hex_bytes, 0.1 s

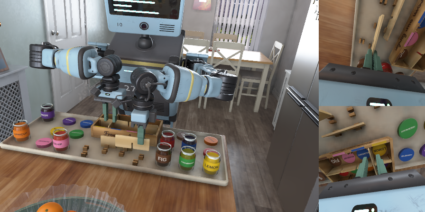R -160 428 861, 0 100 -1, -98 0 21, 24. L -31 430 715, 0 100 0, 15 0 99, 3. Base. Camera 1409, 3 39 92, 100 -7 0

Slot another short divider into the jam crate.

8618477A980080598BC8A79B8967588038006A4FFF800800800
